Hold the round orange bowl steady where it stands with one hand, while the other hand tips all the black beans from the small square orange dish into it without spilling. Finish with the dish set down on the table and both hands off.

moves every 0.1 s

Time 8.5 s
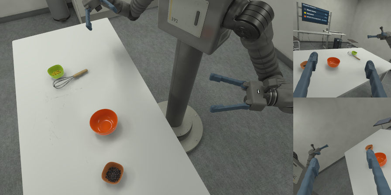C554 R445624445539507408416543468124e472673542 L551636354402507516516496599124e644678407

hold
R498504493 L493503495500500499500
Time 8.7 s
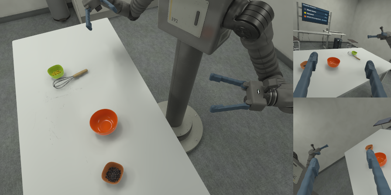C554 R445624445539507408416543468124e472673542 L551636354402507516516496599124e644678407

R495511483501500501500 L482509488
R490519471504500502500 L470516478499500496500
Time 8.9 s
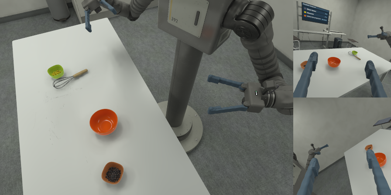C554 R444626442539507408416543468124e471673542 L548638352402508516516496599124e643678405

R487525463506500504460 L460522470498500493500
R484530457509500506460 L455525465497500490500
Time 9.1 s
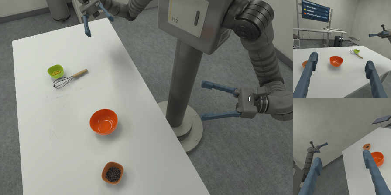C554 R442630436539511409415542469095e468672541 L541641347402511517516496599124e642678399

R482534454510501507460 L452528461497500489500e487494440
R480537452511501508471 L451529459497500488500e483492439
